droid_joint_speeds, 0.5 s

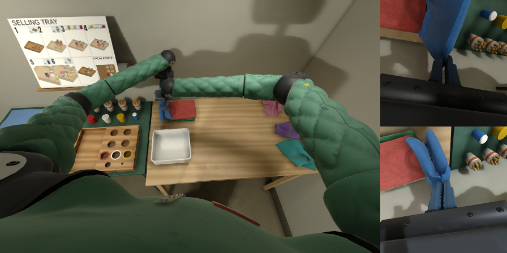R joints 73 4 -103 89 49 -50 75, 712 333 1006, 32 44 -84, -46 85 27, 4. L joints 49 41 -56 86 45 -103 55, 838 381 1007, -3 32 -95, -35 88 30, 7. Torso joints 932. Base. Camera 136 24 1678, 53 12 -84, 23 -97 0

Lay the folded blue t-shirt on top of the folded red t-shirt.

[-0.04, 0.14, -0.03, 0.02, 0.02, 0.19, -0.11, 1.00, 0.05, -0.16, -0.11, -0.14, -0.08, -0.02, 0.05, 0.96, -0.001, 0.000, 0.000, 0.000]
